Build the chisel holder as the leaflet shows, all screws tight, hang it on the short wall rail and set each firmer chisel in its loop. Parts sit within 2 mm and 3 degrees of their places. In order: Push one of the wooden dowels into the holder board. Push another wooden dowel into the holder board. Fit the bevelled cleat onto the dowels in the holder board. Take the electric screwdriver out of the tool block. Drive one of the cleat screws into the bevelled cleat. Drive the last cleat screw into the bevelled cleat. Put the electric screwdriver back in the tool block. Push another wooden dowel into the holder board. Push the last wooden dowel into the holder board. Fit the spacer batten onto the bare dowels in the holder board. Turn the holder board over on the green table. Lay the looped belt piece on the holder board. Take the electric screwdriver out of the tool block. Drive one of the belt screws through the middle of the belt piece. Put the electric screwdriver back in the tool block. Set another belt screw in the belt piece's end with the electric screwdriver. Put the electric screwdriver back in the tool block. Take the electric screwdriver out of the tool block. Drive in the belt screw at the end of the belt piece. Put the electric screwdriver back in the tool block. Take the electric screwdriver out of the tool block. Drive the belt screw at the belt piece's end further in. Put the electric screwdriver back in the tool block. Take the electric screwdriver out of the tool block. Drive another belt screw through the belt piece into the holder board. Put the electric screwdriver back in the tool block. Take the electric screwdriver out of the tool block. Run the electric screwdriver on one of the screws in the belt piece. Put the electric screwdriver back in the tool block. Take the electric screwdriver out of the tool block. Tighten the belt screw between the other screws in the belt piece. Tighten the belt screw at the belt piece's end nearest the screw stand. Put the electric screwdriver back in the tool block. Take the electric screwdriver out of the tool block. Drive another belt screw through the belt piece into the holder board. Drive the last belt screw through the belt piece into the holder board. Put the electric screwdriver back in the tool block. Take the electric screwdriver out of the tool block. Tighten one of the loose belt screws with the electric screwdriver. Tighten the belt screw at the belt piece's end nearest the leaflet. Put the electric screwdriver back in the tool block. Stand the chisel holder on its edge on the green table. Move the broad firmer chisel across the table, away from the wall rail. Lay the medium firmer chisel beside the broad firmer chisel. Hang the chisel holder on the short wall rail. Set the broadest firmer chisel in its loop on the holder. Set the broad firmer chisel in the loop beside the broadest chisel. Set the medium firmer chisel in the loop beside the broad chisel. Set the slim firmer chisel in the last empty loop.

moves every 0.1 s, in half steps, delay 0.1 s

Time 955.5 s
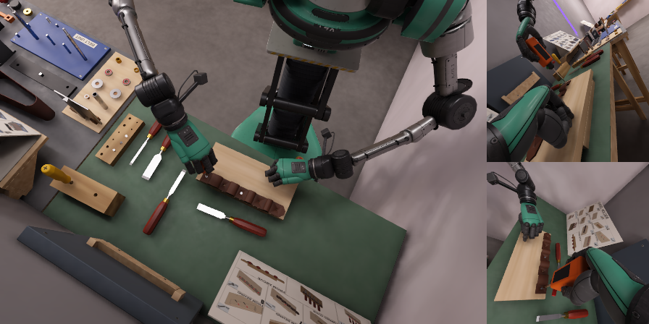C570 R485675316501600496566496425030t510528623i522572625m505575628r487559621l472564609e439620413 L535714317458591498591542501000t521456581i517452625m506456574r490460566l478461560e652667351

hold
Rr501500500
hold
hold
Rr501502500
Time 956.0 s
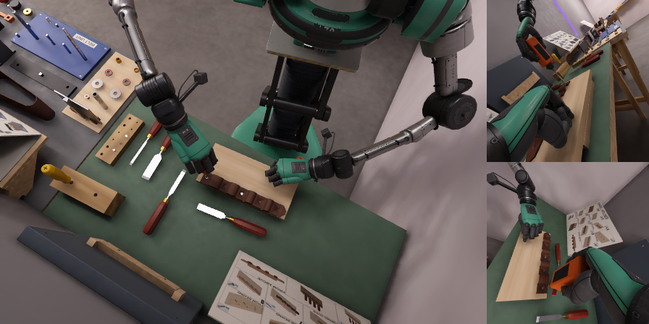C570 R485675316501600496566496425030t510529623i522572625m505576628r487559621l472564609e439620413 L535714317458591498591542501000t521456581i517452625m506456574r490460566l478461560e652667351

hold
Rr500501500
Rr500498499
hold
Rr501500500
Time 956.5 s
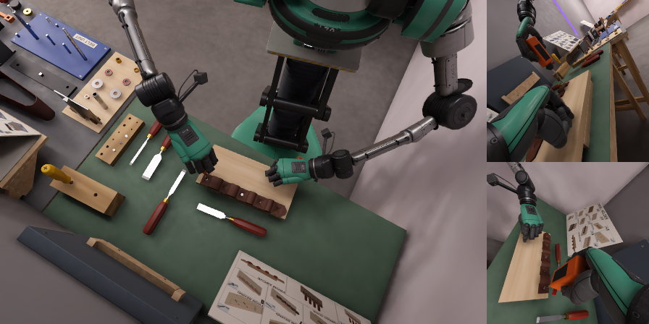C570 R485675316502600496566496425030t511529623i522573625m505576628r487559621l472564609e439620413 L535714317458591498591542501000t521456581i517452625m506456574r490460566l478461560e652667351

hold
Rr500502501
Rr500502500
hold
hold
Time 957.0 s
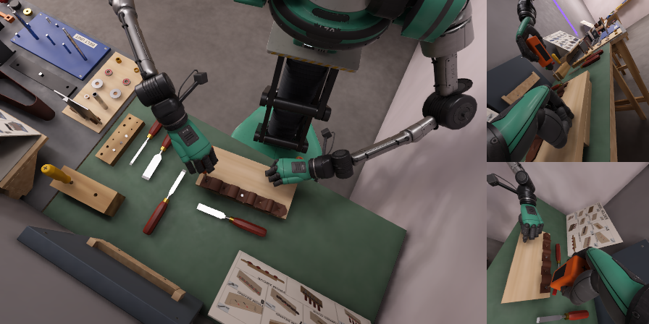C570 R485675316502600496566495425031t511528623i522572625m505575628r487560621l472564609e439620413 L535714317458591498591542501000t521456581i517452625m506456574r490460566l478461560e652667351

Rt509540481r501497499
Rr501496499
Rt509541481
Rr500501500
Rr499504501
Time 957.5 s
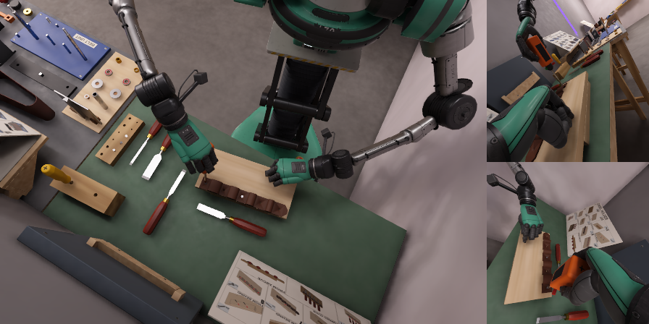C570 R485675316502600495566495425031t513527624i522572625m504573627r488557620l472564609e439620413 L535714317458591498591542501000t521456581i517452625m506456574r490460566l478461560e652667351

Rr499502501
Rr500499500
hold
Rr500499500
Rt505542480i499474492m501479493l500499500
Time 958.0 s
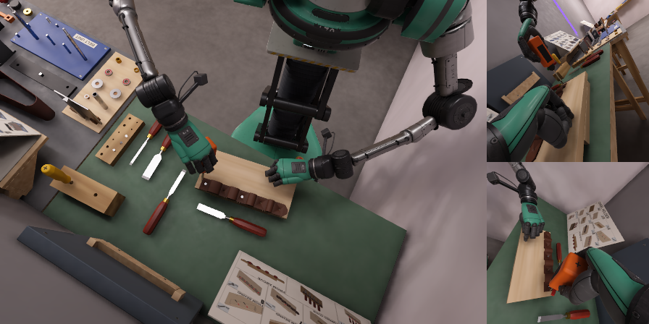C570 R485677316502600496565496425030t515527624i521572625m504572627r488558621l472564609e439621413 L535714317458591498591542501000t521456581i517452625m506456574r490460566l478461560e652667351

hold
hold
hold
hold
Rt504542480i499473491r500499500
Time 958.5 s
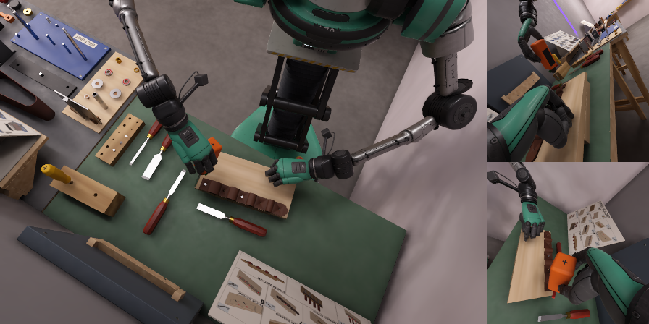C570 R485678316501600497565497424028t516529624i522574626m504570627r488558621l472563609e439621413 L535714317458591498591542501000t521456581i517452625m506456574r490460566l478461560e652667351

Ri498467490m500488496r501496499l500498500
Rt505533483m500496499
R502500500500500500500t503517491i498481493m500495499r500496499l500496500
R500502500t502505500l500496500
Rt499472517i499510506m500505505r499500502l500496500
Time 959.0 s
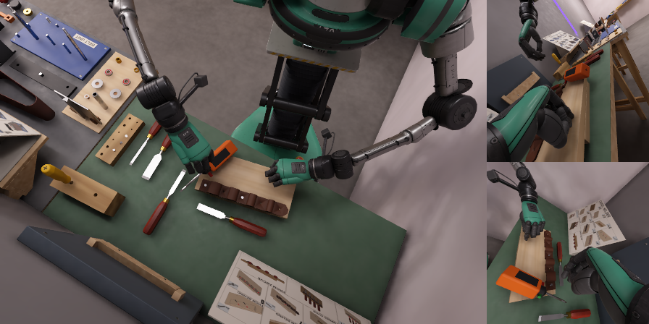C570 R485678316501600497565497424000t515567608i522547619m504550621r488554620l472560609e439621413 L535714317458591498591542501000t521456581i517452625m506456574r490460566l478461560e652667351

Rt500475516i500511507m500503505r500499502l500494500
Rt501477512i500510506m500506504r500502501l500498500
Rt501480504i499508501m501510501r500509500l501508500
Rt500480501i499511500m501513500r500514500l500516500
Rt500480500i500516500m500517500r500517500l500518500
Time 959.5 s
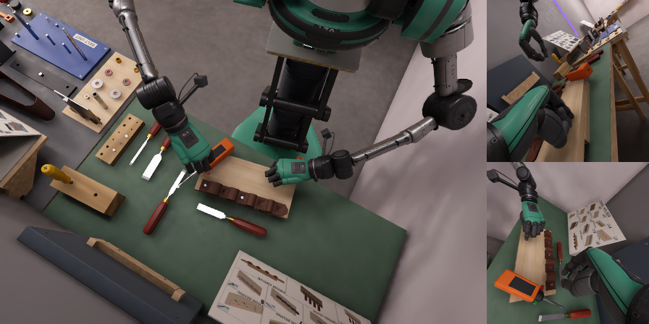C570 R485678316501600497565497424010t515536625i521561626m504560626r488559622l472560610e439621413 L535714317458591498591542501000t521456581i517452625m506456574r490460566l478461560e652667351

Rt500481500i500518500m500518500r500517500l500517500
Rt500482500i500518500m500517500r500518500l500519500
Rt500484500i500515500m500515500r500515500l501513499
Rr500511500
Rl501503499
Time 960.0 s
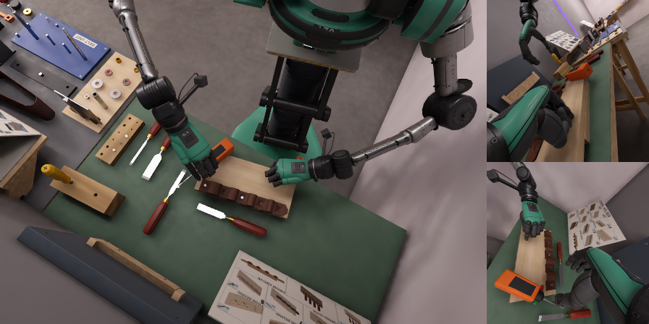C570 R485678316501600497565497424065t515507625i521588626m504587626r488586622l473587610e439621413 L535714317458591498591542501000t521456581i517452625m506456574r490460566l478461560e652667351

hold
hold
Rl499502499
hold
hold
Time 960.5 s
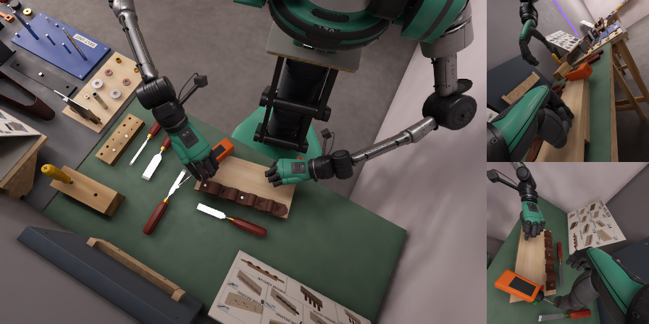C570 R485678316501600497565497424071t515504625i521589626m504589626r488590622l473590609e439621413 L535714317458591498591542501000t521456581i517452625m506456574r490460566l478461560e652667351

hold
hold
hold
R498500500
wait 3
R519526531502498500500
R540550565504496501500
R551562582506496501500
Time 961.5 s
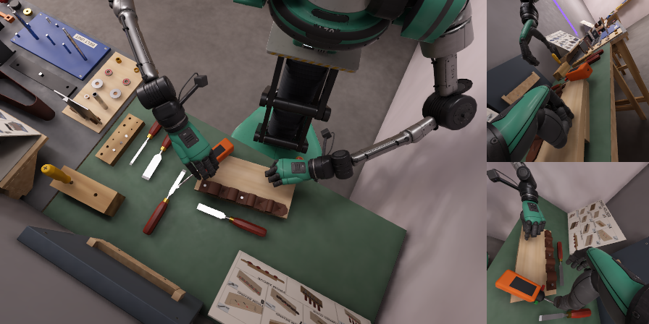C570 R486680318501600497566497425071t515504625i521590626m504589626r488590622l473588610e439621414 L535714317458591498591542501000t521456581i517452625m506456574r490460566l478461560e652667351

R548560575504496501500
R534566555504496501500
R519566533
R509544514
hold
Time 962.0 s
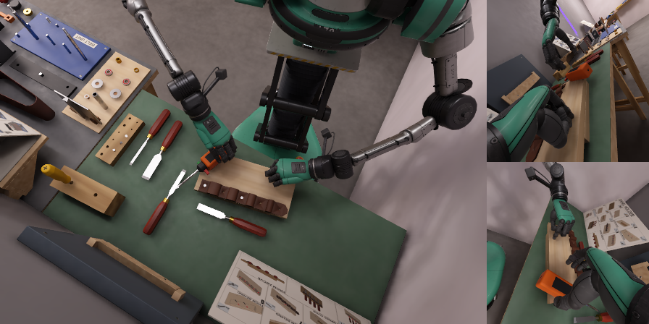C570 R496697335500600501568501427071t515504625i521590626m504589626r488590622l473588610e439623420 L535714317458591498591542501000t521456581i517452625m506456574r490460566l478461560e652667351

R500502500
hold
hold
R498534500
R496564501500498500500
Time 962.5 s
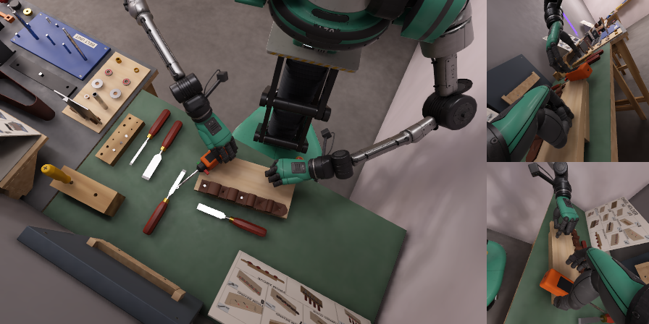C570 R496699335500600501568500427071t515504625i521590626m504589626r488590622l473588610e439623420 L535714317458591498591542501000t521456581i517452625m506456574r490460566l478461560e652667351

R498566500
R498544500
R500522500
hold
hold
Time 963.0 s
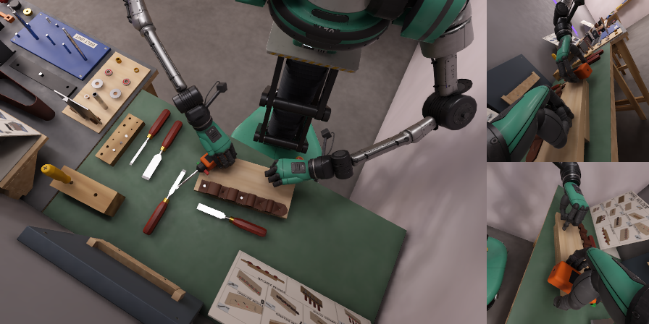C570 R496711335500600501569501427071t515504625i521590626m504589626r488590622l473588610e439627417 L535714317458591498591542501000t521456581i517452625m506456574r490460566l478461560e652667351

hold
Rt500503500i500497500m500495500r500496500l499498500
Rl499498500
Rt500503500m500495500r500496500l500499499
Rt500503500i500497500m500495500r500495500l500502498
Rt500503500m500495500r500495500l499503498
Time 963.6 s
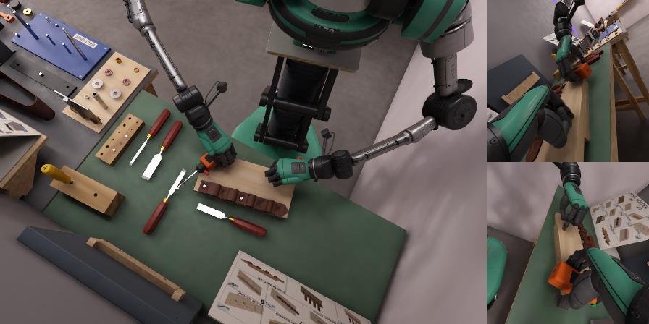C570 R496711335500600501569501427063t515507625i521587626m504584626r488586622l473582611e439627417 L535714317458591498591542501000t521456581i517452625m506456574r490460566l478461560e652667351

Rt500503500i500497500m500494500r500495500l499505498
Rt500503500i500497500m500494500r500495500l499508498
Rt500504500i500496500m500494500r500495500l499508498
Rt500504500i500496500m500494500r500495500
Rt500504500i500496500m500494500r500495500
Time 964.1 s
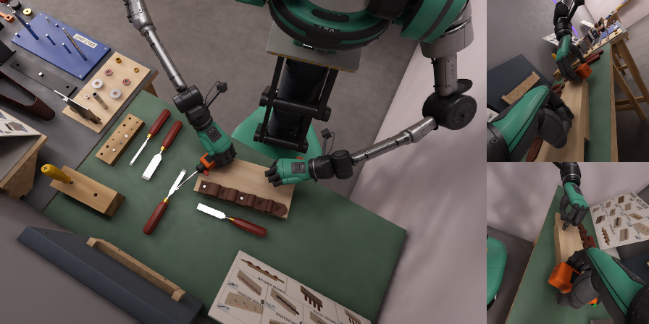C570 R496711335500600501569500427051t515512625i521581626m504575626r488577622l473589609e439627417 L535714317458591498591542501000t521456581i517452625m506456574r490460566l478461560e652667351

Rt500505500i500495500m500494500r500494500
Ri500494499m500493499r500494500
Rt500505499i500494499m500493499r500494500
Rt500505500i500494500m500493499r500494500
Rr500494499
